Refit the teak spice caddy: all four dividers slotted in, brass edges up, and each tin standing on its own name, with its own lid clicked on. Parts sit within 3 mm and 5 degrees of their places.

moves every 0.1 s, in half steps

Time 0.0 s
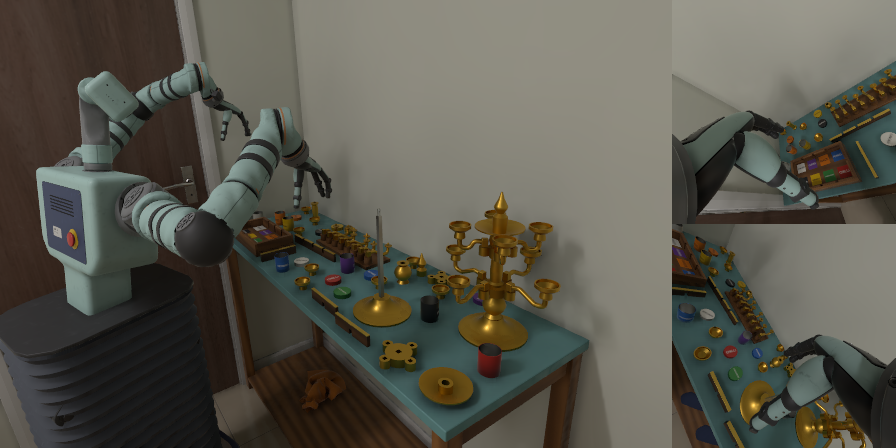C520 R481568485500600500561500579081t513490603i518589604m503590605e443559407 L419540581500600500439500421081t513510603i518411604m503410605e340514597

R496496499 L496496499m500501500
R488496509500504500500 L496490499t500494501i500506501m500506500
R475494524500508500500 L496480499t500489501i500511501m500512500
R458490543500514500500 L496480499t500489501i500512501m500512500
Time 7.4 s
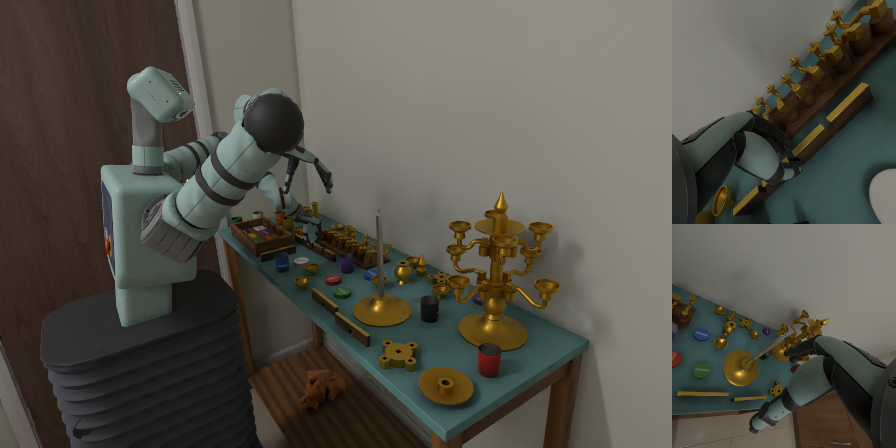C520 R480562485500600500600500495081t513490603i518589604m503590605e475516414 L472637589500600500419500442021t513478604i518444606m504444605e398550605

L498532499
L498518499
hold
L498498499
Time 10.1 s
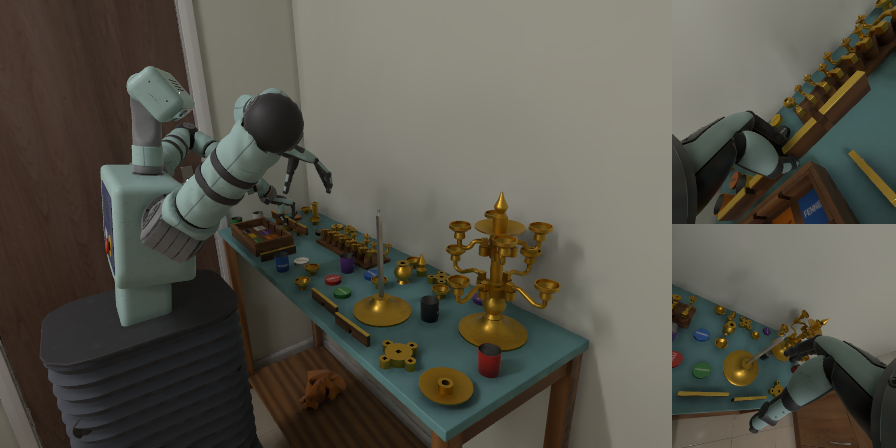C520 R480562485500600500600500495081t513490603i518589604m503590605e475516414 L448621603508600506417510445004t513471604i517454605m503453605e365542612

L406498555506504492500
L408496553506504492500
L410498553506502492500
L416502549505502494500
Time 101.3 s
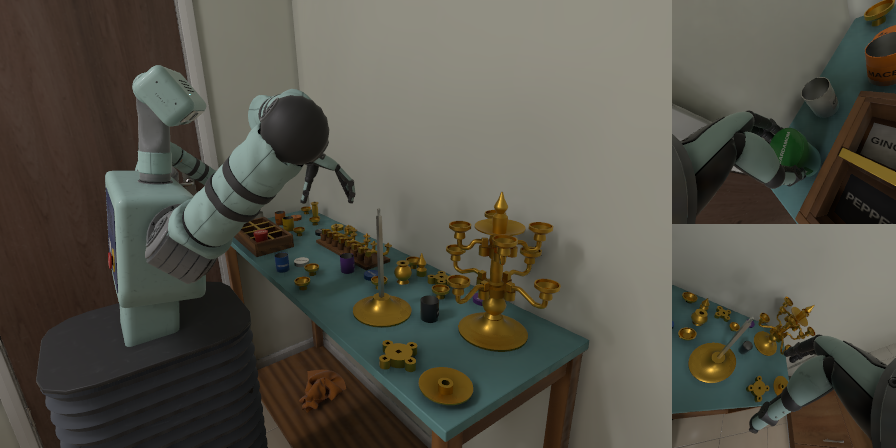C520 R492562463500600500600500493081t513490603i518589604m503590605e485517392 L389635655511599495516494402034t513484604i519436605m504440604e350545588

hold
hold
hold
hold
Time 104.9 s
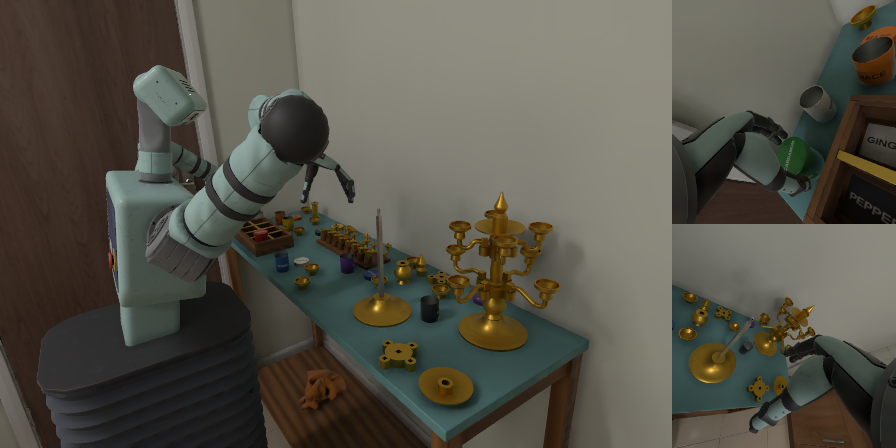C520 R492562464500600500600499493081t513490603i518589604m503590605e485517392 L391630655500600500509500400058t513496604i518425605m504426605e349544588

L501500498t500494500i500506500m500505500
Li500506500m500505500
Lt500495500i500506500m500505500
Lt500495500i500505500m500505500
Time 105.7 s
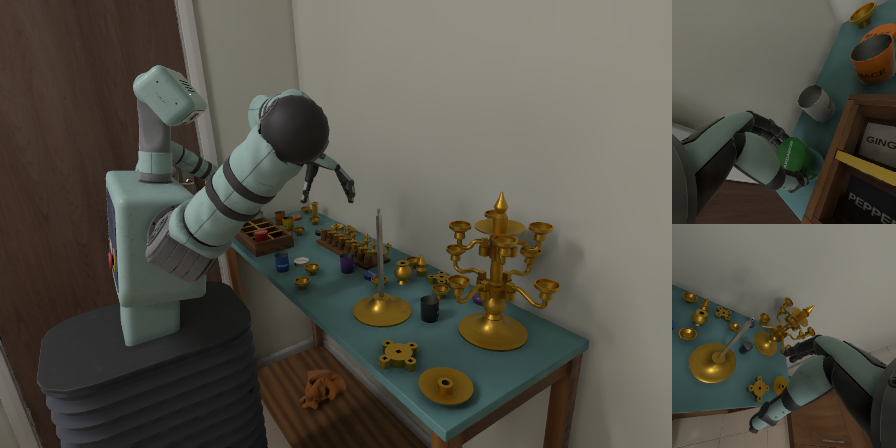C520 R492562464500600500600499493081t513490603i518589604m503590605e485517392 L391631655499600500509500400045t513490604i518433605m503433605e350544588

Lt502477496i499514498m500507499
Lt502475495i499516497m500508498
Lt502474494i499517496
L498498499501500498500i499518496m501508498
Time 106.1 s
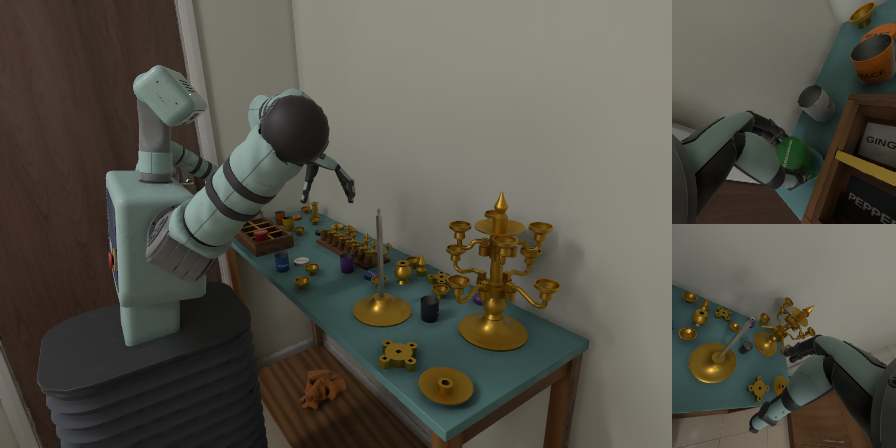C520 R492562464500600500600500493081t513490603i518589604m503590605e485517392 L391631655499600500509500400042t513488604i518433605m503434605e350544588

L498502499
L500504497
L500506497t502474494
L500510497
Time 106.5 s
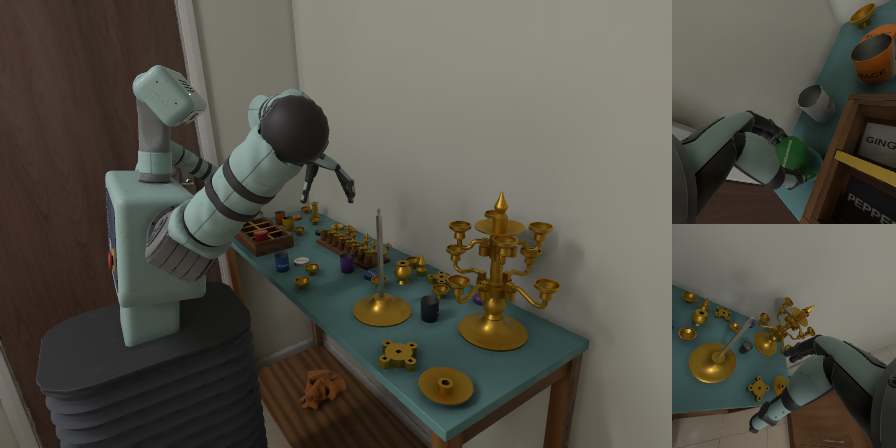C520 R492562463500600500600499493081t513490603i518589604m503590605e485517392 L391632655500600501509501400042t512488604i517434605m503434605e350545588

L498510499
hold
L498508499
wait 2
L498502499t502476495i500516497
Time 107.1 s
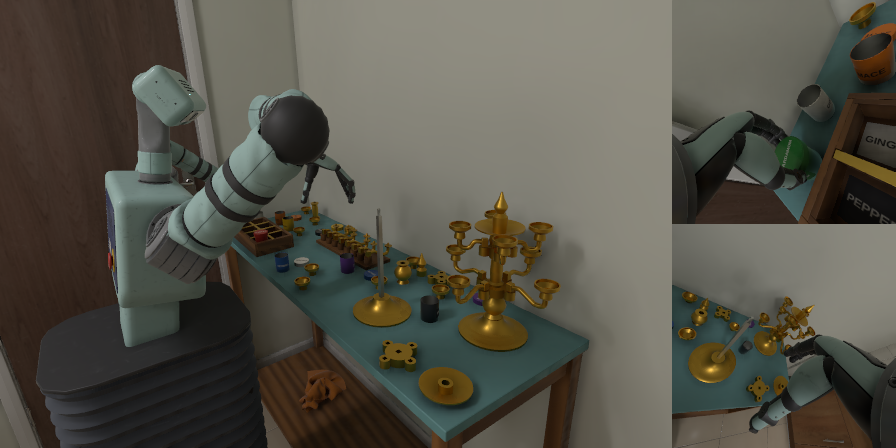C520 R492562463500600500600500493081t513490603i518589604m503590605e485517392 L391632655500600501509501400042t512488604i517434605m503434605e351545589

L500494497500500500500t502477495m500507499
L500478497i500515498
L500458497t502478496
L503430490501502498500
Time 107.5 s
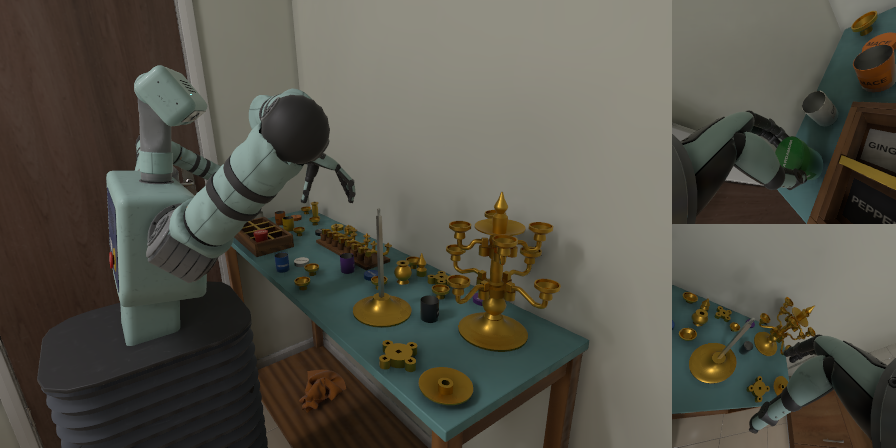C520 R492562464500600499600500493081t513490603i518589604m503590605e485517392 L391626655500600501509501400042t512488604i518433605m503433605e348544587

L507412478500506500500
L520420457500512500500
L534438438500518500500
L544462425499522502500
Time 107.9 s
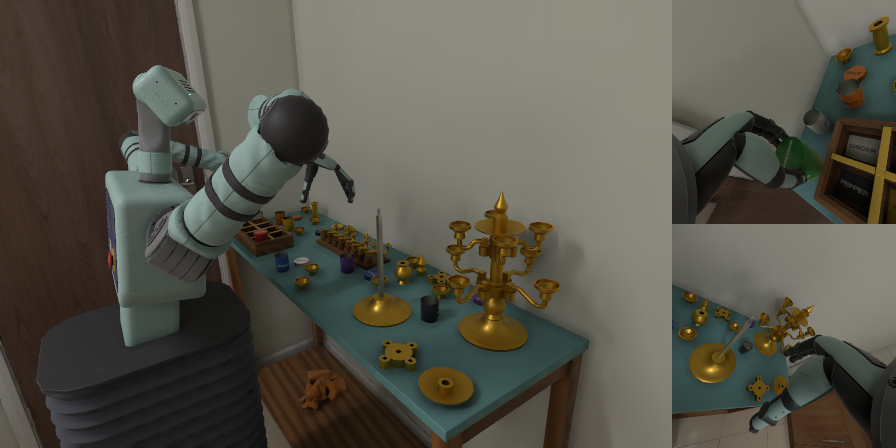C520 R492562463500600500600499493081t513490603i518589604m503590605e485517392 L397611645500600502499502400042t512488605i518433605m503433605e338543582

L547482418497524500500
L549496414498524499500
L549504412498526499500t502479496m501506499
L549508412497526500500
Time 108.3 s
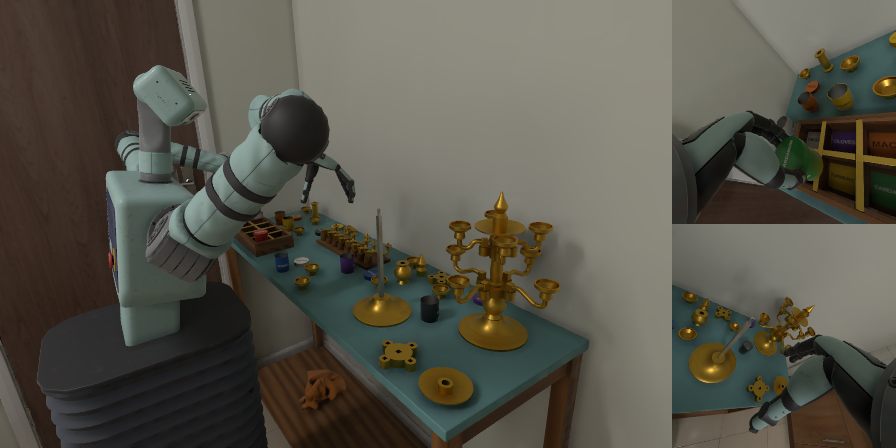C520 R492562464500600500600500493081t513490603i518589604m503590605e485517392 L408611627500600501480501402042t512488605i518433605m503433605e335542580

L549508412499524502500
L546512419500524500500
L538518429498520499500
L524522455497512500500
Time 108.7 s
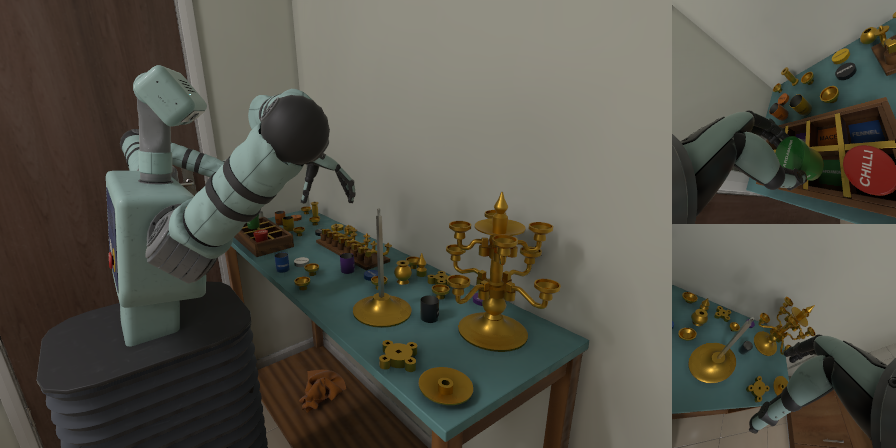C520 R492562464500600500600500493081t513490603i518589604m503590605e485517392 L417615611500600501465501406042t512488604i518433605m504433605e339542582

L509522482497506500500
L500514493
hold
L498498499
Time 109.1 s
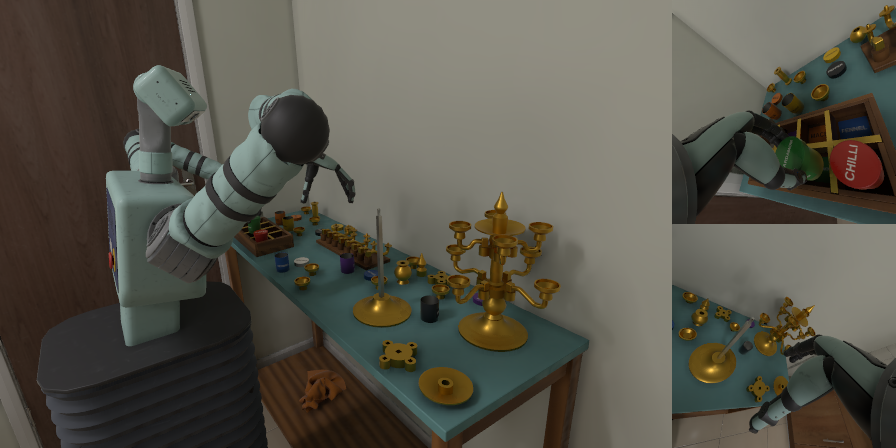C520 R492562464500600500600500493081t513490603i518589604m503590605e485517392 L417618610500600500463500407042t512488604i518433605m504433605e341542583

hold
hold
L498510499
L497524498
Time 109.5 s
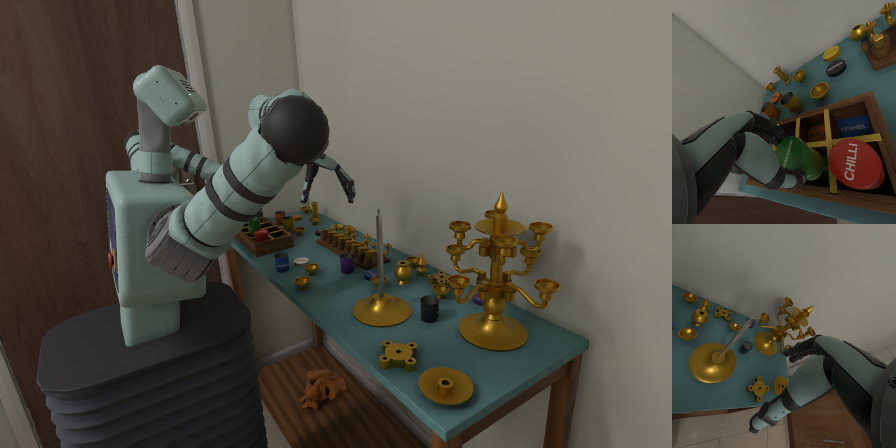C520 R492562463500600500600500493081t513490603i518589604m503590605e485517392 L417620610500600500464500407042t512488604i518433605m504433605e341542583

L497532498500498500500
L498532499t503479496i499514497m500507498
L498524499
L500514497
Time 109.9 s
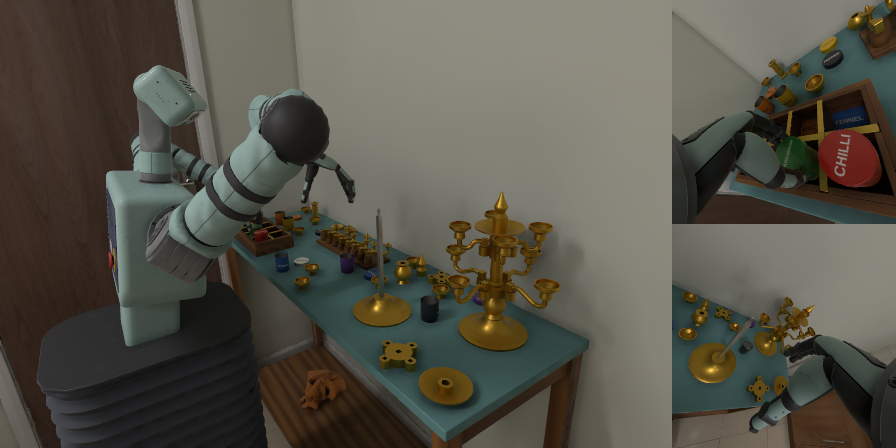C520 R492562464500600500600500493081t513490603i518589604m503590605e485517392 L417626610500600500464500407042t513488605i518433605m503434605e345543585

L498506496
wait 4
Lt501489499i499507500m500503500
Lt500499500i500500501m500500501
Lt500501500i500499500m500499500
Lt500502500i500499500m500499500
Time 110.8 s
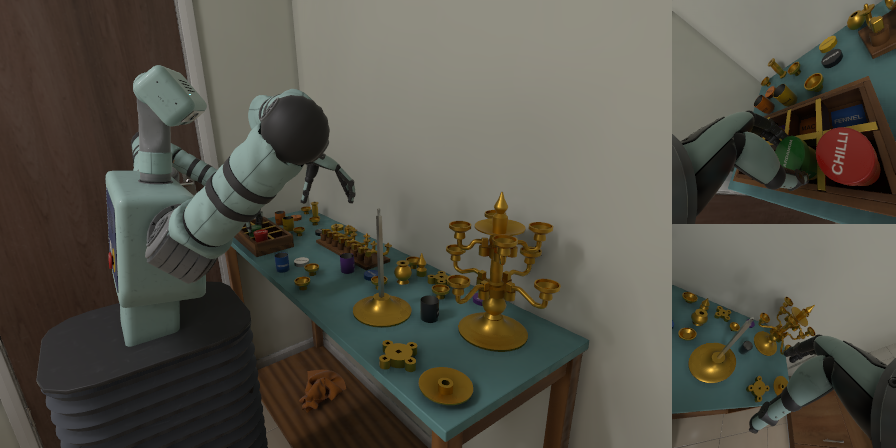C520 R492562463500600500600500493081t513490603i518589604m503590605e485517392 L417627610500600500464500407046t513490605i518432606m503432605e345543586

Lt500502500i500498499m500498499
Lt500502500i500498500m500497500
Lt500507500i500493500m500492500
Li500494500m500494500
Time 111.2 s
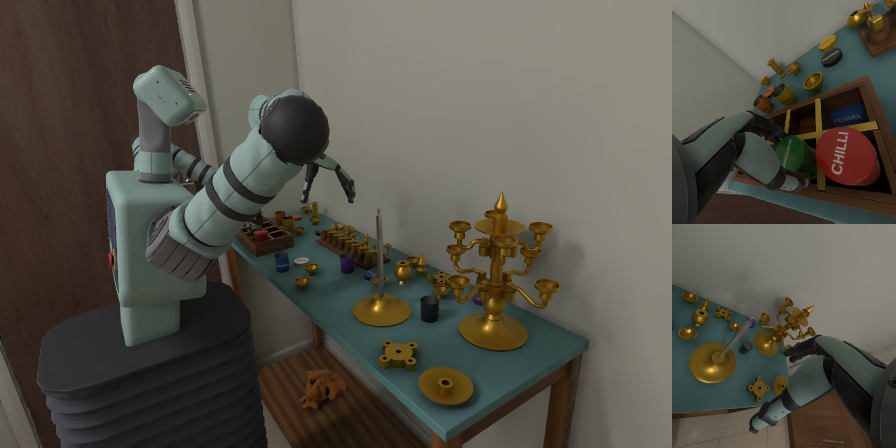C520 R492562464500600500600500493081t513490603i518589604m503590605e485517392 L417628610500600500464500407052t513493605i518429605m503429605e345543586

Lt499504500i500496500m500496500
hold
L500486500
L498466499
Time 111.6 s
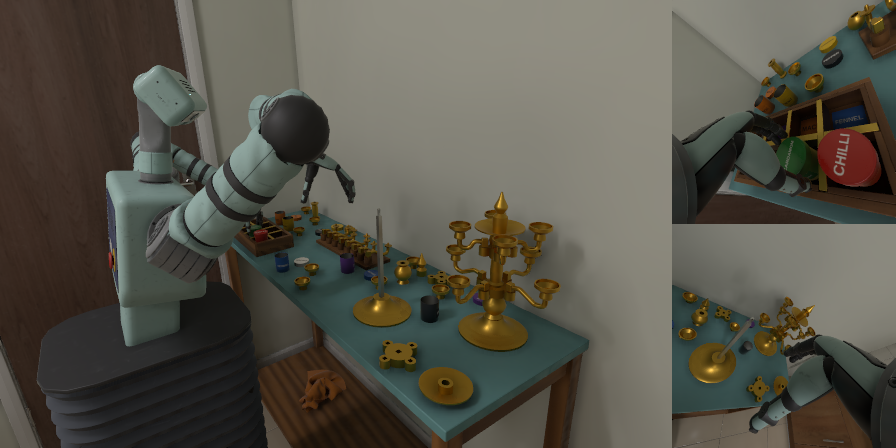C520 R492562464500600500600500493081t513490603i518589604m503590605e485517392 L417626610500600500464500407060t513497605i518425605m503425605e345543586

L512456487501506498500
L540456467501518498500
L563468450500528500500
L576486439500534500500
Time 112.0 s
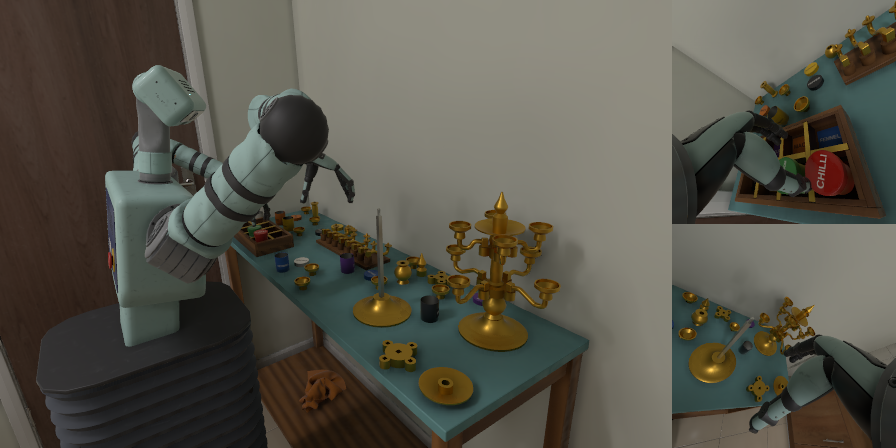C520 R492562463501600500600499493081t513490603i518589604m503590605e485517392 L427618602500600500450500413060t513497605i518425605m503425605e346542586

L581496436500536500500e568498526
L581498436500536500500e575494524
L581496436500538500500e578492519
L581496436500538500500
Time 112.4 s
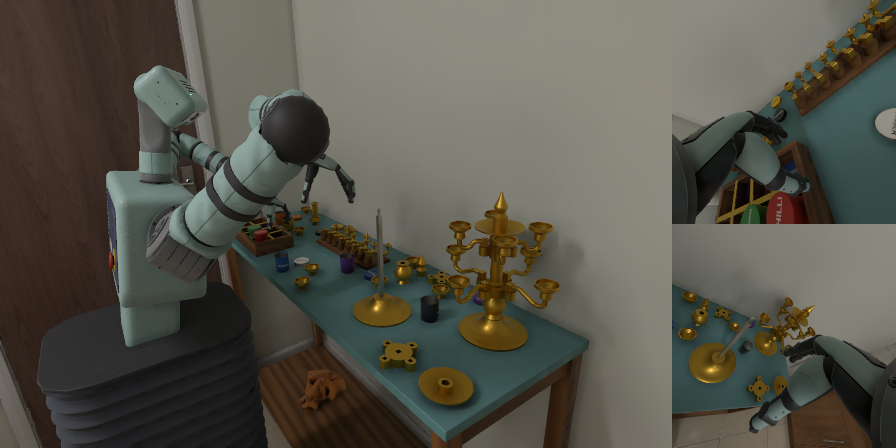C520 R492562464500600500600499493081t513490603i518589604m503590605e485517392 L445619589499600500428500431060t513497605i518425605m503425605e362541591

L582496434500536497500
L582498434500536497500
L581498436498538499500
L581498436498538499500
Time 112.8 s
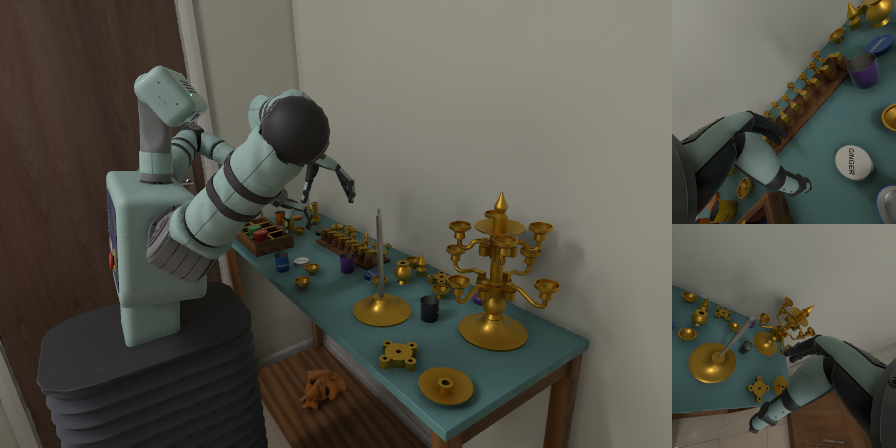C520 R492562463501600500600499493081t513490603i518589604m503590605e485517392 L464619575499600500412500453060t512497605i518425605m503425605e380541593

L579498434498536499500
L579498434500536497500e582502487
L581498436500536497500e584498481
L581496436500538497500e581504476
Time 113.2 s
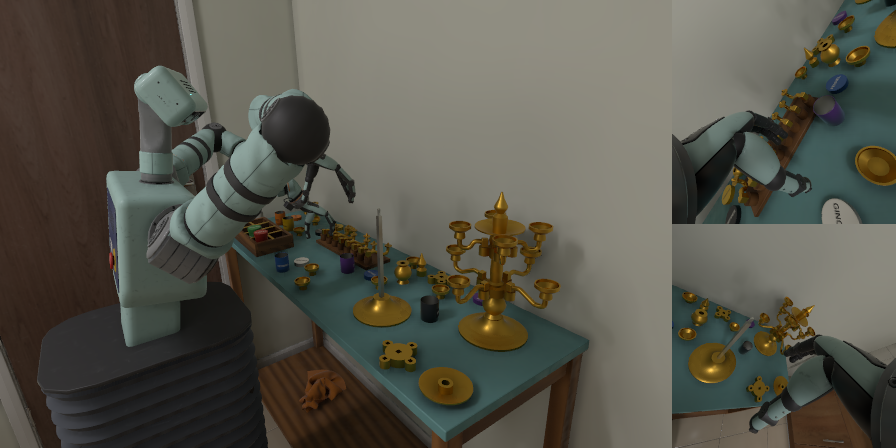C520 R492562463500600500600499493081t513490603i518589604m503590605e485517392 L482619561500600500402500479060t512497605i518425605m503425605e399541590

L581498436498538499500
L582498437498536499500
L582496437500536497500
L581496436500536497500
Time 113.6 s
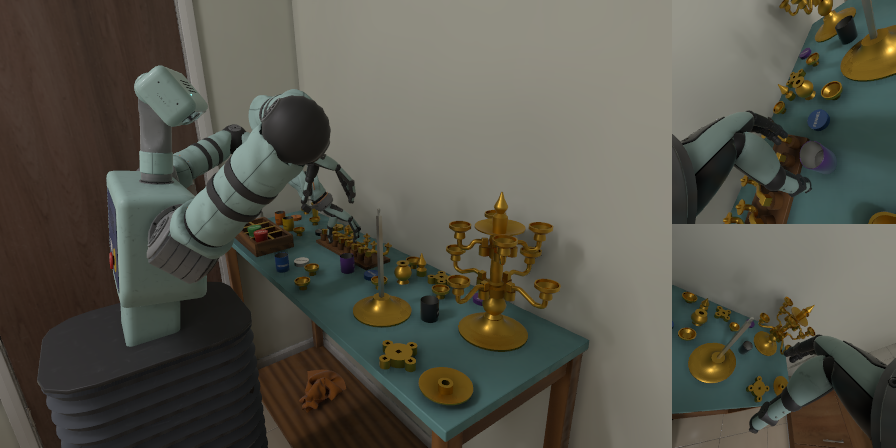C520 R492562463500600500600500493081t513490603i518589604m503590605e485517392 L500619547499600500400499508060t512497605i518425605m503425605e416543582

L580504437500536497500
L578516439500536497500
L566536449500530497500
L545558466500520497500
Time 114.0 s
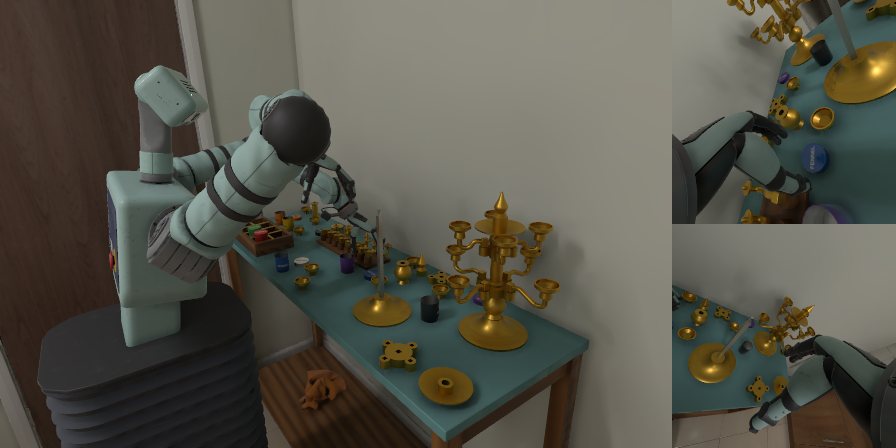C520 R492562463500600500600500493081t513490603i518589604m503590605e485517392 L516625534500600500405500532060t512497605i518425605m503425605e431551572

L525562484500512497500
L509550494
L500528500
L496510502
